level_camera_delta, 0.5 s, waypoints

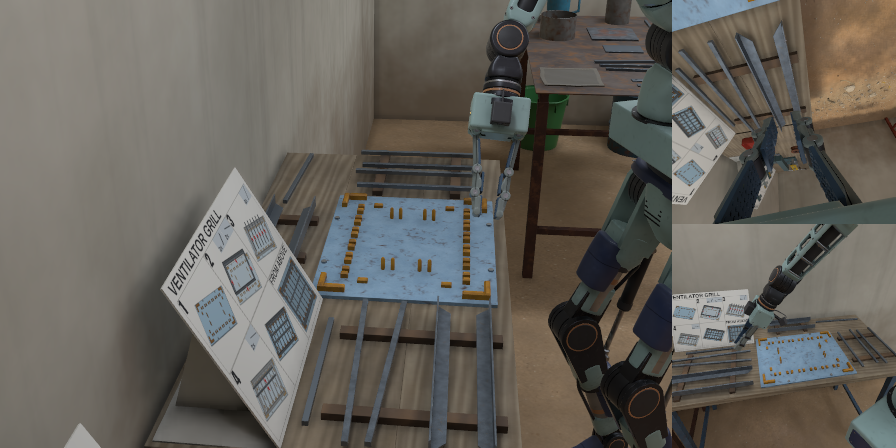R 244 632 1333, -15 82 -56, 99 9 -13, 23. Base. Camera 860, -1 45 90, 100 2 0

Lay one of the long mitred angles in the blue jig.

R485537330525502487500
